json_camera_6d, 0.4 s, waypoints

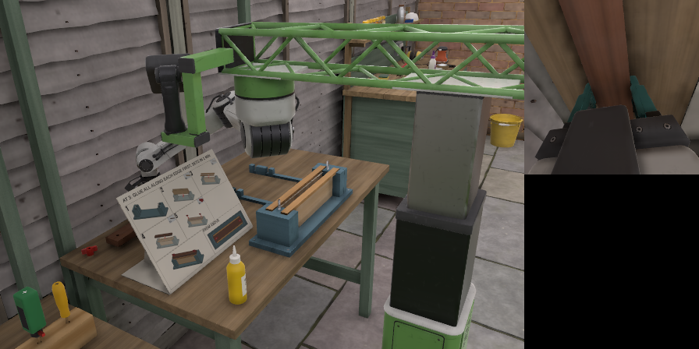R -382 139 1676, 4 92 39, 87 17 -47, 56. Base. Camera 800, -4 -92 -39
{"arm": {"position": [-0.382, 0.139, 1.676], "rotation": [0.498, -0.360, 0.789, 0.866, 0.167, -0.471], "gripper": 0.056}, "base": [0.000, 0.000, 0.000]}

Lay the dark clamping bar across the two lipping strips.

{"arm": {"position": [-0.328, 0.016, 1.615], "rotation": [0.506, -0.358, 0.785, 0.861, 0.163, -0.481], "gripper": 0.046}, "base": [0.000, 0.000, 0.000]}
